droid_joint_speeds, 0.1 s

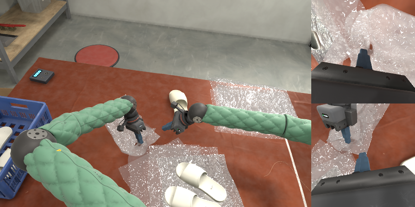R joints 78 4 -94 86 78 -44 1, 716 386 86, 8 64 -76, 99 -12 0, 0. L joints 96 68 -121 95 119 -73 155, 666 497 17, -31 -37 -88, 57 67 -48, 0. Torso joints 491. Camera -11 397 1004, 69 4 -72, 13 -99 7

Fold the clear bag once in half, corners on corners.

[-0.01, -0.24, 0.06, -0.28, 0.04, -0.05, -0.06, 1.00, 0.00, 0.00, 0.00, 0.00, 0.00, 0.00, 0.00, 1.00, 0.001]
